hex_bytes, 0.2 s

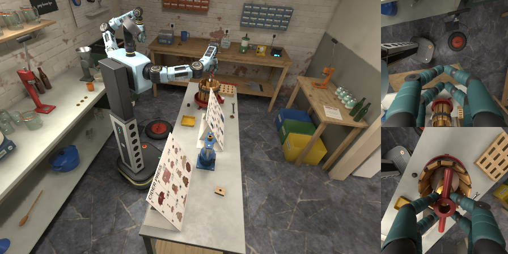R 211 714 1518, 0 100 0, 89 0 45, 16, tips 19 -16 130, 19 15 130, -19 16 130, -19 -15 130. L -397 564 1749, 0 100 0, 33 0 94, 0, tips 19 5 130, 19 -8 130, -19 -6 130, -19 7 131. Base. Camera 1022, 4 66 75, 100 -6 0

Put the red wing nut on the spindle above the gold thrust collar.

7F180682180180E80EFF4800800800800800800800800800800800800800800800800800800FFF800800800800800800800800800800800800800800800
